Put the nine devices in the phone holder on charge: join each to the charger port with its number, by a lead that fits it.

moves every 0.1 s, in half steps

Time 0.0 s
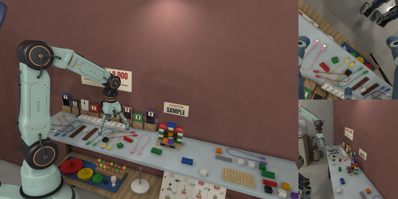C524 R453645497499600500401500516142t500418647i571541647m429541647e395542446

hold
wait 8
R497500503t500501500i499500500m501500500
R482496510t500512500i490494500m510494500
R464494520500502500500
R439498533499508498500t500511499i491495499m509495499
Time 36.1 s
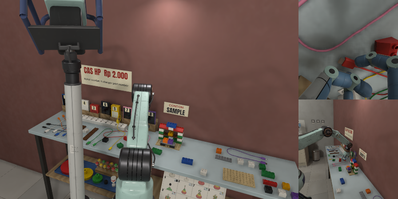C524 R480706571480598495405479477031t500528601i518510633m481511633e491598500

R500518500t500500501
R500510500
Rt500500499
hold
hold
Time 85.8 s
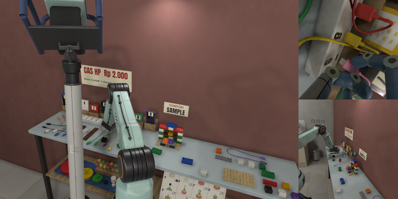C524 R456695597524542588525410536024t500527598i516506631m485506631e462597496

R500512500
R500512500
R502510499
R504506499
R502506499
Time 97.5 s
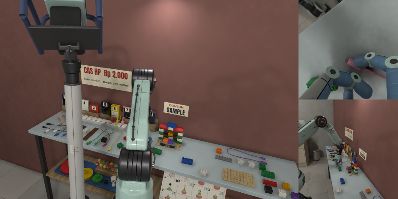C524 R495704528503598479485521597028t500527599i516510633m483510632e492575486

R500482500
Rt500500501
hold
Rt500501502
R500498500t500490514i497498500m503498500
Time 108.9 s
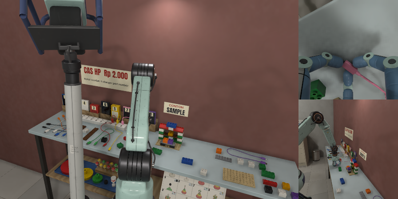C524 R490706530495599516474484595018t500482633i514508634m486508633e492567479

Ri491495493m509495493
Ri491495493m509496493
Ri490497493m510497493
Ri490498493m510499493
hold
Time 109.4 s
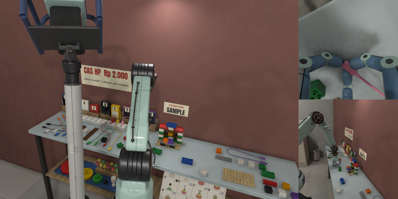C524 R490706530495599516474484595014t500481634i512505630m488505630e492567479

hold
hold
R500486502504500499500
R501470504506500499500
R500450508509502498500
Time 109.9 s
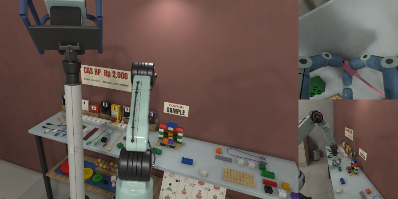C524 R490703530496598518474481595014t500481634i512505630m488505630e492565477

R498436518513506499500
R494422536517514496500
R494412552522522495500
R493414564526526496500
R494426568525528498500
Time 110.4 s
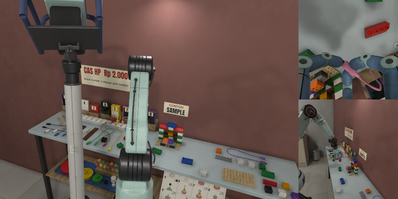C524 R489682542503594535487466593014t500481634i512505630m488505630e489556465

R493438572526530502500
R495444575528530504500
R494448577527530506500
R495450581529528509500
R497454592532528512500
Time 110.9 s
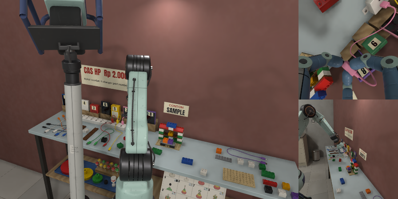C524 R487667563511583555513444582014t500481634i512505630m488505630e486556465

R500458598532528512500
R502468595528522513500
R505478583524516510500
R509490568517510506500
R509498549510506502500
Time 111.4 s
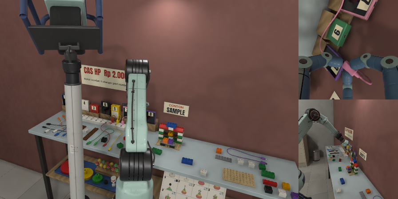C524 R488660586515570569533430564014t500481634i512505630m488505630e485563474

R508502527
R504500509
hold
hold
Rt500490502
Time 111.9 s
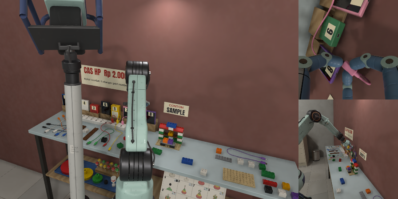C524 R489660589516569570534429562014t500481634i512505630m488505630e485564476

Rt500484504
Rt500484503
Rt500484502
Rt500484501
Rt500484500
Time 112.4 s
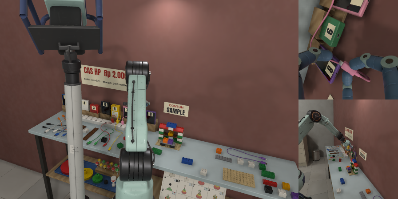C524 R489660589516569570534429562029t500458638i512504629m488505629e485564476

Rt500481501
Rt500480500
Rt500481500
Rt500484499
Rt500487499
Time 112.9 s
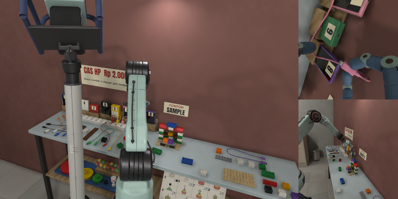C524 R489660590516569570534429562047t500430638i512504629m488505629e485564476

hold
Rt500502506
Rt500501505
Rt500497503
Rt500490500
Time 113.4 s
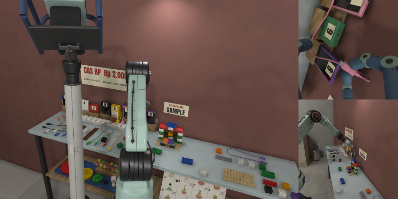C524 R489660590516569570534429562052t500424642i512504629m488505629e485564476

Rt500489498
Rt500489498
Rt500490497
hold
hold
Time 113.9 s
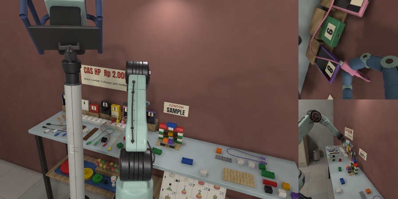C524 R489660590516569570534429562062t500407639i512504629m488505629e485564476

hold
R497510512506500499500
R493518523511500498500
R492522527513500499500
R492524525517500498500
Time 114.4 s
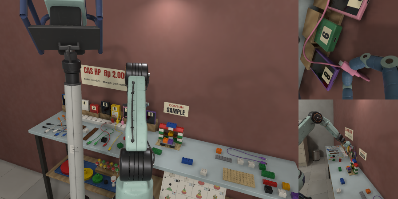C524 R488663593517565574533425557063t500406639i512504629m488505629e484568479

R490528526521500497500
R489530528521500497500
R488530524519500498500
R492528517515498499500
R496516507
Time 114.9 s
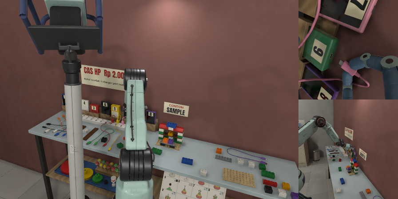C524 R485671600518551584531416544063t500406639i512504629m488505629e482576487

hold
hold
R499504496505502497500
R498510491508504494500
R497514493506504493500
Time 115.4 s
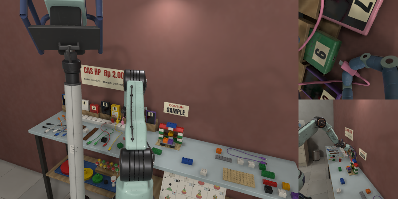C524 R485672599520548586530414541063t500406639i512504629m488505629e482577488

R499512498
R500512500
R500512500
R502510500
R502506499499500498500
